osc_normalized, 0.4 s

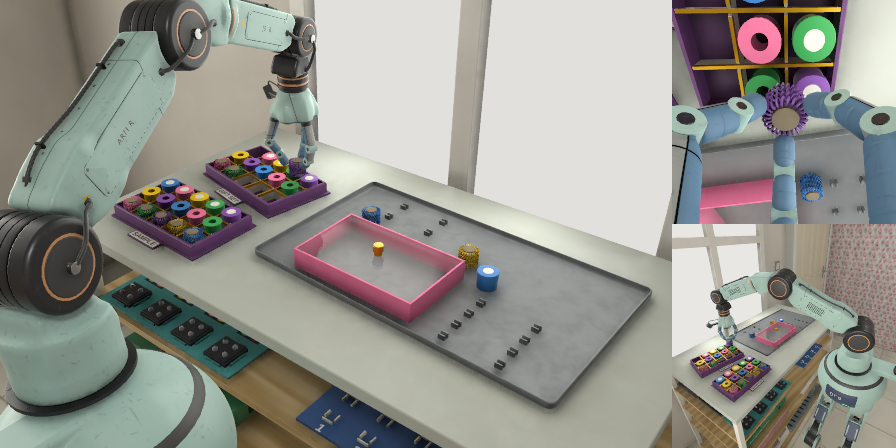R 152 -640 91, 1 0 -100, -66 -75 0, 33, tips 0 -23 147, 21 13 147, -21 12 146. Base. Camera -785 312 737, 56 -64 -52, -76 -65 -2

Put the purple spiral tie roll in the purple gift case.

[0.464, 0.222, -0.011, 0.001, 0.010, 0.252, 0.75, 0.000, 0.000, 0.000, 0.000, 0.000, 0.000, 0.000, 0.000, 0.000, 0.000, 0.000, 0.000]
